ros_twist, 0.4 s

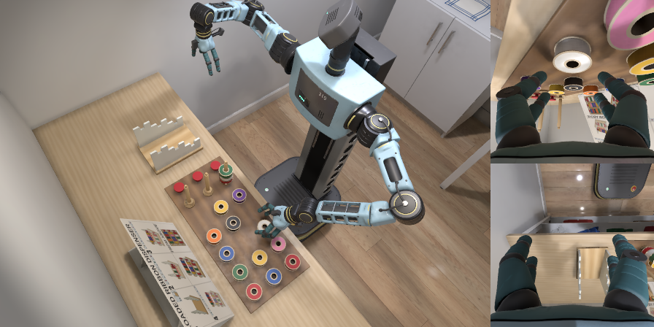R 296 -453 289, 0 0 -100, 0 100 0, 112, tips 19 -66 131, 19 66 131, -19 66 131, -19 -66 131. L 469 189 69, 45 -45 -77, 70 71 0, 72, tips 19 44 131, 19 -44 131, -19 -44 131, -19 44 131. Base. Camera 860 524 1333, -33 -40 -86, -81 59 4

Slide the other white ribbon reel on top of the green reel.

right_twist: {linear: {x: 0.000, y: 0.000, z: 0.000}, angular: {x: 0.00, y: 0.00, z: 0.00}}
right_gripper: {position: 0.112}
right_thumb: {thumb_x: 0.000, thumb_y: 0.000, thumb_z: 0.000}
right_index: {index_x: 0.000, index_y: 0.000, index_z: 0.000}
right_middle: {middle_x: 0.000, middle_y: 0.000, middle_z: 0.000}
right_ring: {ring_x: 0.000, ring_y: 0.000, ring_z: 0.000}
left_twist: {linear: {x: 0.000, y: -0.002, z: -0.031}, angular: {x: 0.00, y: 0.00, z: 0.00}}
left_gripper: {position: 0.072}
left_thumb: {thumb_x: 0.000, thumb_y: 0.000, thumb_z: 0.000}
left_index: {index_x: 0.000, index_y: 0.000, index_z: 0.000}
left_middle: {middle_x: 0.000, middle_y: 0.000, middle_z: 0.000}
left_ring: {ring_x: 0.000, ring_y: 0.000, ring_z: 0.000}
cmd_vel: {linear: {x: 0.000, y: 0.000}, angular: {z: 0.000}}
